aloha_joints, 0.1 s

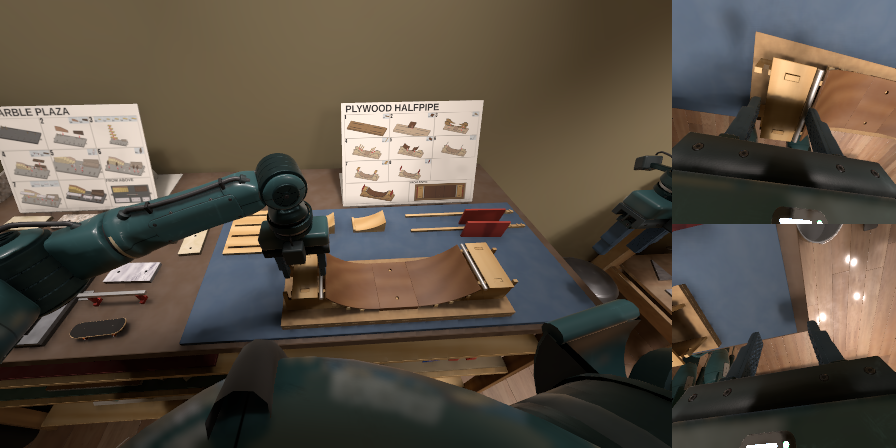R joints 116 109 -107 93 -99 99 -4, 258 -629 1013, -2 -1 -100, -20 -98 1, 60. L joints 75 12 -81 98 77 -94 -108, 393 -36 973, -2 -6 -100, -21 -97 7, 60. Torso joints 447. Base. Head -15 45. Camera 108 -21 1378, 68 -19 -71, -26 -96 0
[1.303, 0.202, -1.408, 1.710, 1.350, -1.648, -1.884, 0.54, 2.030, 1.895, -1.872, 1.615, -1.723, 1.728, -0.064, 0.54, 0.447, 0.000, 0.000, 0.000, -0.267, 0.784]

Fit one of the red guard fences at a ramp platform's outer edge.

[1.309, 0.204, -1.403, 1.713, 1.357, -1.655, -1.884, 0.54, 2.024, 1.880, -1.883, 1.613, -1.716, 1.713, -0.093, 0.24, 0.447, 0.000, 0.000, 0.000, -0.267, 0.784]
